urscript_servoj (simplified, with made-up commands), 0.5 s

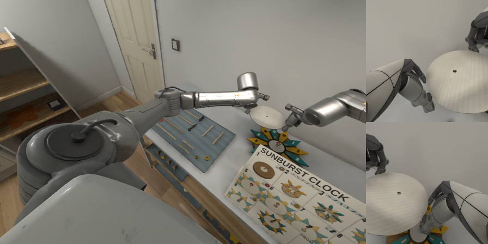R joints 79 44 -83 74 -119 51 -112, 765 -121 1032, 1 14 -99, 99 -11 0, 16, tips 16 28 122, 17 74 124, 7 47 80, -11 44 72. L joints 59 29 -56 82 39 -66 58, 784 53 1031, -2 -14 -99, -99 11 1, 16, tips 16 -28 122, 17 -74 123, 7 -47 80, -11 -43 72. Torso joints 852. Base. Head 35 48. Camera 123 44 1548, 54 38 -75, 57 -82 0
right: servoj([1.3817, 0.7741, -1.4441, 1.2939, -2.0749, 0.8890, -1.9514])
right: rq_move(215)
right: set_thumb([0.016, 0.028, 0.122])
right: set_index([0.017, 0.074, 0.124])
right: set_middle([0.007, 0.047, 0.080])
right: set_ring([-0.011, 0.044, 0.072])
left: servoj([1.0378, 0.5039, -0.9813, 1.4345, 0.6744, -1.1594, 1.0186])
left: rq_move(214)
left: set_thumb([0.016, -0.028, 0.122])
left: set_index([0.017, -0.074, 0.123])
left: set_middle([0.007, -0.047, 0.080])
left: set_ring([-0.011, -0.043, 0.072])
set_torso([0.852])
set_base([0.000, 0.000, 0.0000])
set_head([0.6114, 0.8406])

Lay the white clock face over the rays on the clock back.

right: servoj([1.3811, 0.7787, -1.4432, 1.3013, -2.0738, 0.8853, -1.9518])
right: rq_move(221)
right: set_thumb([0.016, 0.029, 0.121])
right: set_index([0.017, 0.072, 0.123])
right: set_middle([0.006, 0.047, 0.080])
right: set_ring([-0.011, 0.043, 0.072])
left: servoj([1.0414, 0.4974, -0.9845, 1.4378, 0.6704, -1.1643, 1.0234])
left: rq_move(217)
left: set_index([0.017, -0.073, 0.123])
left: set_middle([0.007, -0.047, 0.081])
left: set_ring([-0.011, -0.044, 0.071])
set_base([-0.002, -0.012, -0.0530])
set_head([0.6131, 0.8407])
